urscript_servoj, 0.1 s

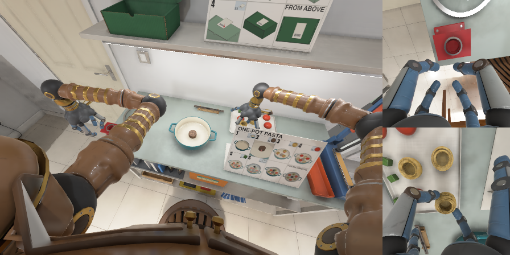R joints 45 82 -107 90 81 -73 -78, 723 -260 80, 0 0 -100, -59 81 0, 52, tips 0 -36 179, 137 0 165, 0 36 178, -133 0 167. L joints -6 67 86 108 -69 -101 21, 475 648 171, 0 0 -100, 50 -87 0, 54, tips 0 37 179, 36 0 179, 0 -36 179, -36 0 179. Torso joints 444. Base. Camera 110 11 818, 58 9 -81, 15 -99 0
servoj([0.7838, 1.4344, -1.8624, 1.5764, 1.4200, -1.2777, -1.3611]) # right
rq_move(187) # right
set_thumb([0.000, -0.036, 0.179]) # right
set_index([0.137, 0.000, 0.165]) # right
set_middle([0.000, 0.036, 0.178]) # right
set_ring([-0.133, 0.000, 0.167]) # right
servoj([-0.1046, 1.1778, 1.4941, 1.8849, -1.2121, -1.7578, 0.3637]) # left
rq_move(185) # left
set_thumb([0.000, 0.037, 0.179]) # left
set_index([0.036, 0.000, 0.179]) # left
set_middle([0.000, -0.036, 0.179]) # left
set_ring([-0.036, 0.000, 0.179]) # left
set_torso([0.444])
set_base([0.000, 0.000, 0.0000])

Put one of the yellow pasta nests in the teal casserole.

servoj([0.7824, 1.4496, -1.8627, 1.5794, 1.4384, -1.2800, -1.3621]) # right
rq_move(206) # right
set_thumb([0.000, -0.034, 0.178]) # right
set_index([0.134, 0.000, 0.167]) # right
set_middle([0.000, 0.033, 0.177]) # right
set_ring([-0.132, 0.000, 0.168]) # right
rq_move(184) # left
set_thumb([0.000, 0.037, 0.178]) # left
set_index([0.037, 0.000, 0.178]) # left
set_middle([0.000, -0.037, 0.178]) # left
set_ring([-0.037, 0.000, 0.178]) # left
set_base([0.000, 0.000, 0.0002])
